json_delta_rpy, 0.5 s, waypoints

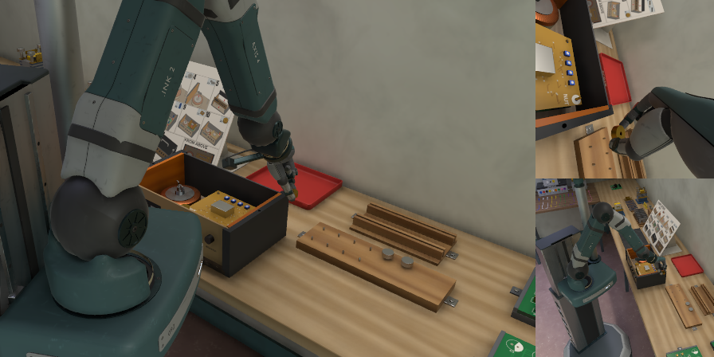R 254 470 150, 36 5 -93, -6 100 3, 9, tips 16 31 124, 15 66 125, 6 44 64. Base. Camera 334 -535 722, -11 87 -48, 99 16 5

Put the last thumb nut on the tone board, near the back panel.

{"arm": {"position": {"x": -69.9, "y": 24.4, "z": -23.7}, "rotation": {"roll": 0.4, "pitch": 0.4, "yaw": 7.6}, "grip": 0.00, "thumb": {"thumb_x": -0.1, "thumb_y": 5.2, "thumb_z": -1.2}, "index": {"index_x": 0.7, "index_y": -5.7, "index_z": -1.2}, "middle": {"middle_x": 0.0, "middle_y": 0.1, "middle_z": 0.0}}, "base": {"forward": -0.1, "left": 0.0, "turn_left": 0.0}}
